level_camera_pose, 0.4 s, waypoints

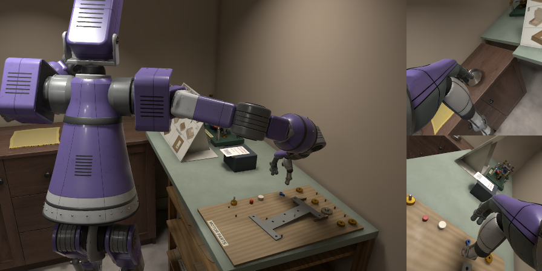R 314 613 1075, 1 100 2, -43 -1 90, 58, tips 15 10 124, 24 83 125, 6 83 125, -10 40 66. L -503 478 1464, 0 100 0, 1 0 -100, 96, tips 15 12 123, 21 -106 124, 4 -106 125, -13 -107 122. Base. Camera 725, 2 39 92, 100 -4 0
R578653519501600502457499590058t500500500i500500500m500500500r500500500 L374620616500600500501500400096t500500500i500500500m500500500r500500500 B500500500

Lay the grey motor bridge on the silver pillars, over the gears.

R578653519501600501457500590058 L374620617500600500501500400096 B483495496
